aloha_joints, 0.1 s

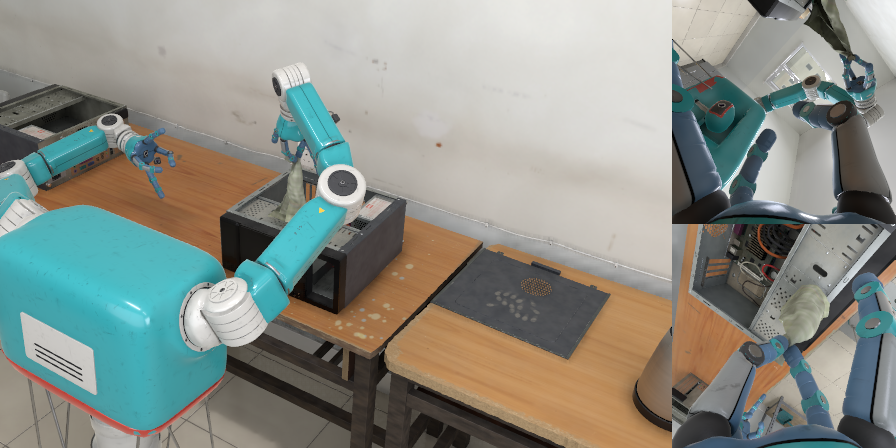R joints 110 35 -54 68 89 -104 -109, 548 -68 357, 28 13 -95, -94 23 -25, 0, tips 0 -4 124, 75 0 122, 0 8 125, -75 0 122. L joints 49 70 -29 84 -22 82 14, 466 276 260, -14 -98 -14, 99 -14 0, 26, tips 0 20 123, 96 0 108, 0 -20 123, -96 0 108. Torso joints 324. Camera -761 -968 1137, 73 44 -52, 53 -85 3
[0.852, 1.224, -0.502, 1.458, -0.388, 1.438, 0.237, 0.20, 0.000, 0.020, 0.123, 0.096, 0.000, 0.108, 0.000, -0.020, 0.123, -0.096, 0.000, 0.108, 1.923, 0.604, -0.936, 1.186, 1.556, -1.811, -1.898, 0.00, 0.000, -0.004, 0.124, 0.075, 0.000, 0.122, 0.000, 0.008, 0.125, -0.075, 0.000, 0.122, 0.324]

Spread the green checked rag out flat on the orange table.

[0.850, 1.224, -0.502, 1.458, -0.388, 1.438, 0.236, 0.20, 0.000, 0.020, 0.123, 0.096, 0.000, 0.108, 0.000, -0.020, 0.123, -0.096, 0.000, 0.108, 1.991, 0.586, -0.953, 1.197, 1.620, -1.803, -1.766, 0.00, 0.000, 0.007, 0.119, 0.076, 0.000, 0.122, 0.000, -0.009, 0.115, -0.075, 0.000, 0.122, 0.325]
